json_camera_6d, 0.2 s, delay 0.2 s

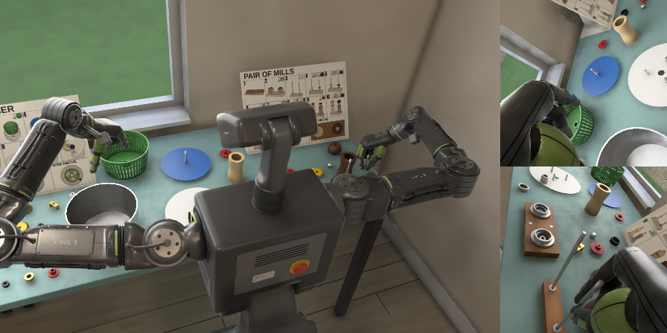R 382 0 1464, -19 84 51, -97 -23 2, 0, tips 15 39 124, 16 55 126, 6 44 70, -10 40 62, -21 39 56. L -366 -27 1156, -14 70 70, -52 55 -65, 72, tips 15 12 123, 16 -105 124, 6 -44 74, -10 -40 66, -21 -39 60. Base. Camera 1079, 6 -74 -67
{"right": {"position": [0.382, 0.000, 1.464], "rotation": [-0.137, 0.487, -0.863, -0.973, -0.231, 0.025], "gripper": 0.000, "thumb": [0.015, 0.039, 0.124], "index": [0.016, 0.055, 0.126], "middle": [0.006, 0.044, 0.070], "ring": [-0.010, 0.040, 0.062], "little": [-0.021, 0.039, 0.056]}, "left": {"position": [-0.366, -0.027, 1.156], "rotation": [0.841, 0.456, -0.291, -0.523, 0.547, -0.653], "gripper": 0.072, "thumb": [0.015, 0.012, 0.123], "index": [0.016, -0.105, 0.124], "middle": [0.006, -0.044, 0.074], "ring": [-0.010, -0.040, 0.066], "little": [-0.021, -0.039, 0.060]}, "base": [0.000, 0.000, 0.000]}

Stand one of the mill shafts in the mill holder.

{"right": {"position": [0.382, -0.002, 1.461], "rotation": [-0.137, 0.487, -0.863, -0.973, -0.231, 0.025], "gripper": 0.000, "thumb": [0.015, 0.046, 0.122], "index": [0.017, 0.047, 0.123], "middle": [0.006, 0.044, 0.065], "ring": [-0.010, 0.041, 0.058], "little": [-0.021, 0.040, 0.053]}, "left": {"position": [-0.366, -0.027, 1.156], "rotation": [0.841, 0.455, -0.293, -0.523, 0.548, -0.653], "gripper": 0.071, "thumb": [0.015, 0.012, 0.123], "index": [0.016, -0.106, 0.124], "middle": [0.006, -0.044, 0.075], "ring": [-0.010, -0.040, 0.067], "little": [-0.021, -0.039, 0.060]}, "base": [0.000, 0.000, 0.000]}
